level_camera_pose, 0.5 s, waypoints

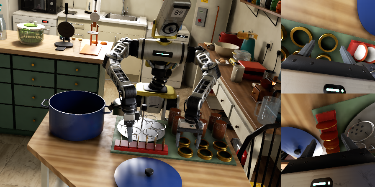R 37 736 1230, 14 98 -10, 0 10 99, 82. L 308 760 1229, 0 99 -12, -100 0 0, 83. Base. Camera 817, 5 39 92, 99 -12 0
R509684557514598490500510599082 L577690557500599488400500500083 B500500500

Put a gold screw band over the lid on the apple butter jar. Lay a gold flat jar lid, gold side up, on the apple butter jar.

R509692558514598489500511599082 L577698557500599488400500502083
